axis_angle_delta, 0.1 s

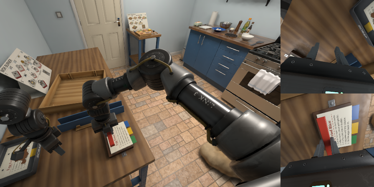R 474 72 91, 0 -1 -100, 21 -98 1, 21. L 433 294 117, 0 0 -100, 74 67 0, 52. Base. Camera 131 -17 657, 72 -17 -67, -23 -97 0

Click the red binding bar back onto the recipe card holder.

right position: 0.0 0.5 -2.3; rotation: 0.53 -0.82 -0.21 0.3; gripper: 0.0
left position: 0.0 -0.1 0.0; rotation: 0.86 0.41 -0.31 0.1
